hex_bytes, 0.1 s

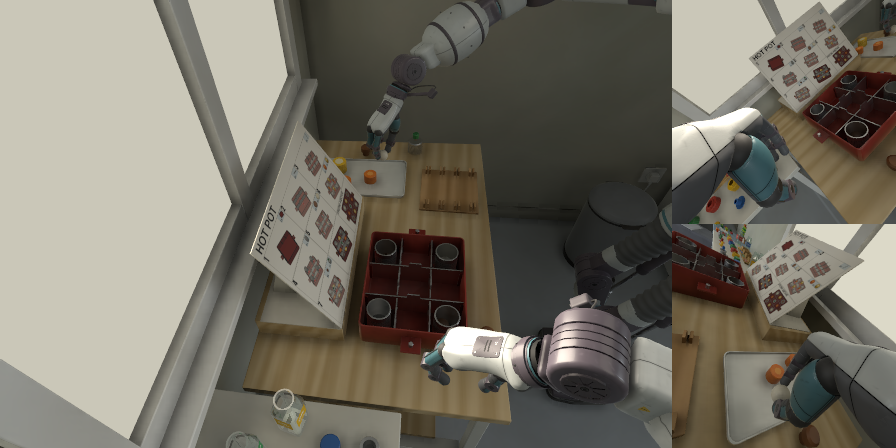R 73 850 1059, -5 100 -4, -75 -7 -66, 13, tips 21 33 153, 23 79 155, 9 54 87. L 157 715 283, 0 100 0, 91 0 -42, 44, tips 21 -26 153, 30 -90 155, 6 -90 154. Base. Camera 928, -6 74 67, 100 9 0

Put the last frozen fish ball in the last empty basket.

8B38BE77E81680C804FFF800800800800800800800800800800800800800800800A24800800800800800800800800800800800800
